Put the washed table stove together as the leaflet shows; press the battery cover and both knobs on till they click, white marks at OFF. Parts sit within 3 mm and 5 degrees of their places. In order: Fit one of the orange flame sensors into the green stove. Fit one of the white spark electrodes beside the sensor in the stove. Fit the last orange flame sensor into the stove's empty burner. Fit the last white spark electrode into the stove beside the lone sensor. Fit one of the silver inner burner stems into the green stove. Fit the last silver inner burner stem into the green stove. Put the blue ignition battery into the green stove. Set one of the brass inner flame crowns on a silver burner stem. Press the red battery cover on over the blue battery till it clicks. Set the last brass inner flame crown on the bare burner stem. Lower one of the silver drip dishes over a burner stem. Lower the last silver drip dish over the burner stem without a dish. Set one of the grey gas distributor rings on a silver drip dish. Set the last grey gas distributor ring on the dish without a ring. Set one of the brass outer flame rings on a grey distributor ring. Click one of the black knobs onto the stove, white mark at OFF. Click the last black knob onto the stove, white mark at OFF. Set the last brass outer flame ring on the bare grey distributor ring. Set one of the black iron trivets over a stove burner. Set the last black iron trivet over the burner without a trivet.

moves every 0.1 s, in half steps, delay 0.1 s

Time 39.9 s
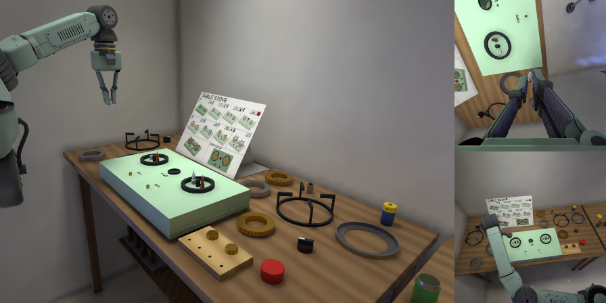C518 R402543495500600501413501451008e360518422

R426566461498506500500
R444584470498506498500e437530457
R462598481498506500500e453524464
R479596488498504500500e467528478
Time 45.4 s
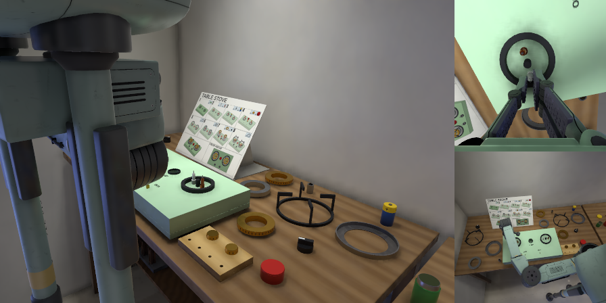C518 R433588507500600500409500458012e386535430

hold
hold
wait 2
R500486500500500500516
R498466500
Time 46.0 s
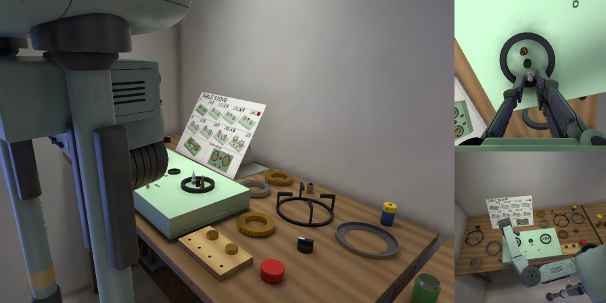C518 R433587507500600500409500458021e386535430

R494444499500496500500
R484432501500492500500
R454438503500490500500
R421454504500488500500
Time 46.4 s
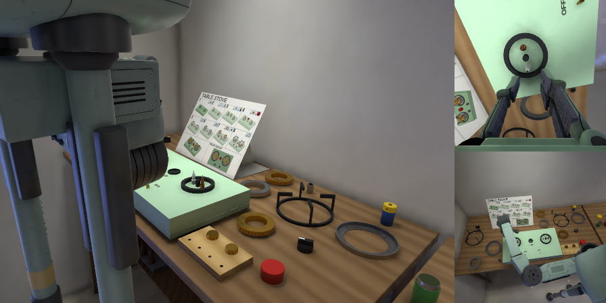C518 R428575508500600500411500454036e387529429

R399480507500486500500
R396502507500486500500
R395524505500486500500
R399538505500486500500
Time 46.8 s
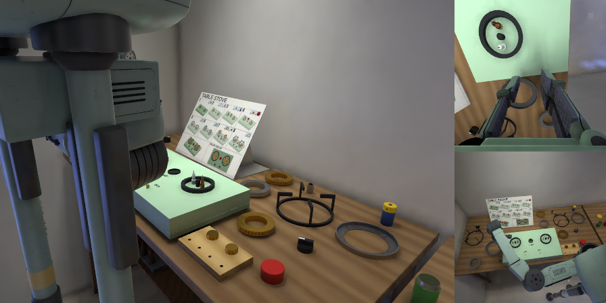C518 R410573509500600500415500447036e384529425

R413554504500486500500
R430564505500486502500
R456564502500490502500
R478552502500492502500
